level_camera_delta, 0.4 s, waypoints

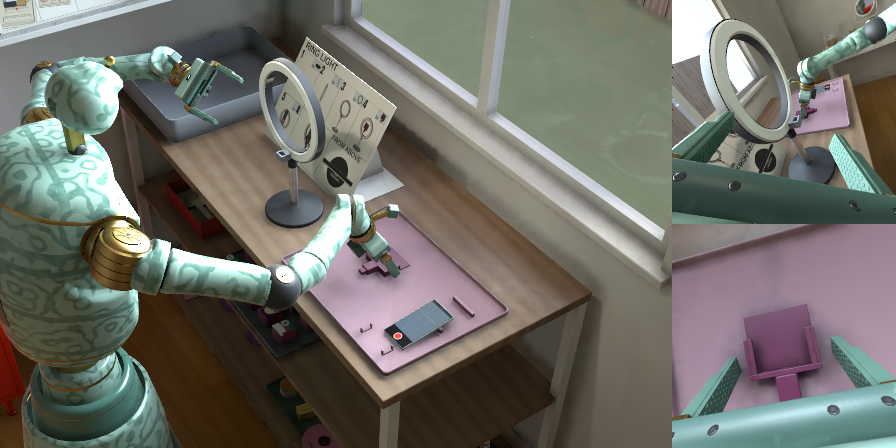R 107 1500 1663, 38 89 25, 55 0 -84, 103. L -274 1244 1964, 80 13 -58, -52 63 -58, 110. Base. Camera 2328, 0 64 77, 100 0 0

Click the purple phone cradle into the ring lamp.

R502509501500500500500 L500500500500500500500 B500500500
